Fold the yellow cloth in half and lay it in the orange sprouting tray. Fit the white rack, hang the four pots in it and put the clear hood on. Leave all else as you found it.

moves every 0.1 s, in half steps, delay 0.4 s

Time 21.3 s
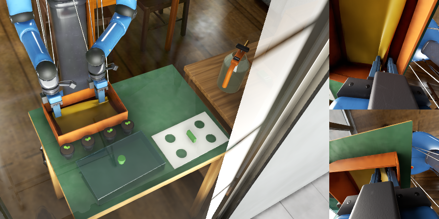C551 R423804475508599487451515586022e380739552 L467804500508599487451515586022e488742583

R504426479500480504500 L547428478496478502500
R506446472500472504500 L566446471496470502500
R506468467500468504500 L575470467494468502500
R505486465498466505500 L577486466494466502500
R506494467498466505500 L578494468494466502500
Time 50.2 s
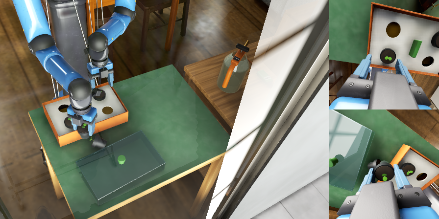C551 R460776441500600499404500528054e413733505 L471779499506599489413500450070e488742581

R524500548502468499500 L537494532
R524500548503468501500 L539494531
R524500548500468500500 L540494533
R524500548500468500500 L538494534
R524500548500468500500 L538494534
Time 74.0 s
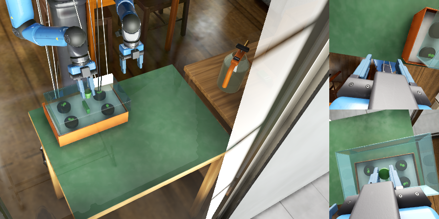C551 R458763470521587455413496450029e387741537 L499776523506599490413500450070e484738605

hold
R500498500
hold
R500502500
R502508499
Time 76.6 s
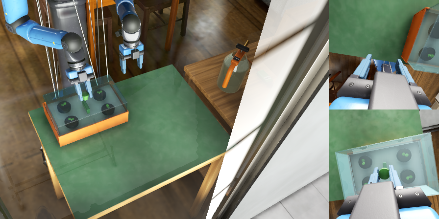C551 R455775475522590462413500450029e379741542 L499776523506599490413500450070e484738605

R499498503500500500500
hold
hold
R500498500
hold
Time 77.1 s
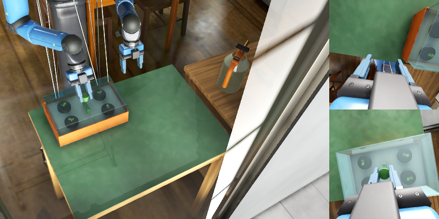C551 R456776474522590462413500450029e380741542 L499776523506599490413500450070e484738605

hold
R500500500501500502531
hold
R498500501
hold
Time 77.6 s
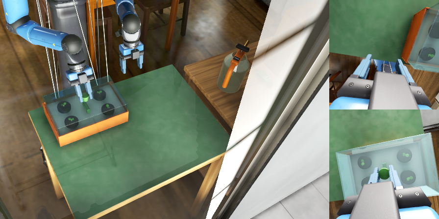C551 R455776475522590462413500450029e379741543 L499776523506599490413500450070e484738605

hold
hold
R500488500
R500468500
R487456499
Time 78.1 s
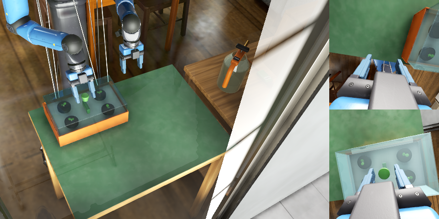C551 R455776475521590463413500450060e380741542 L499776523506599490413500450070e484738605

R461452499503500501500
R433460500505500502500
R413476499506500504500
R404486499507500506500
R402488499507500506500
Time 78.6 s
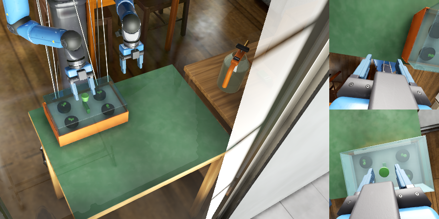C551 R453769475521590463413500450060e380741543 L500776523506599490413500450070e484738605

R411490500506500504500
R430494499504502505500
R456496499
R480498500501500502500
hold
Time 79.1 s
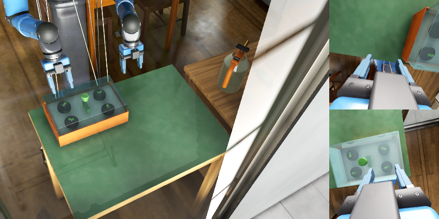C551 R429762474519593469413500450060e377738556 L499776523506599490413500450070e484738605

R500500500
hold
hold
hold
hold
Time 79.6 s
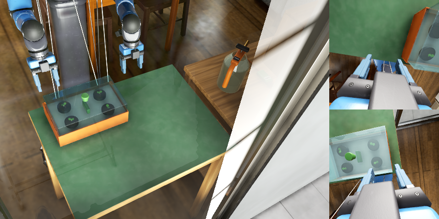C551 R421762474517594470413500450060e379738558 L499776523506599490413500450070e484738605

hold
hold
hold
hold
hold
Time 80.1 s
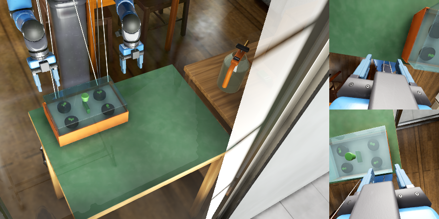C551 R421762475517594470413500450060e379738558 L499776523506599490413500450070e484738605

hold
hold
hold
hold
hold
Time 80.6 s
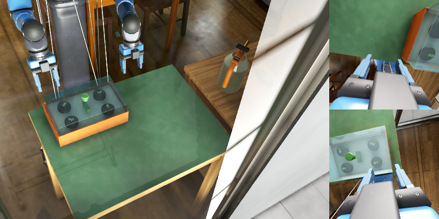C551 R421762474517594470413500450060e379738558 L499776523506599490413500450070e484738605

done
